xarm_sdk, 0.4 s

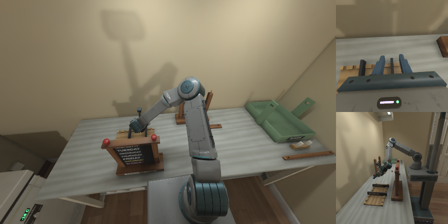R 582 243 152, 74 -6 -67, -2 -100 6, 37. Base. Camera 4 139 799, 70 -10 -71, -14 -99 0
arm.set_servo_cartesian([582.0, 242.5, 151.9, 175.0, -47.9, 2.3])
arm.set_gripper_position(287)
base.move(0.0, 0.0, 0.0)

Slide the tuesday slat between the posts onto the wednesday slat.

arm.set_servo_cartesian([581.4, 243.2, 132.6, 179.8, -47.9, -1.3])
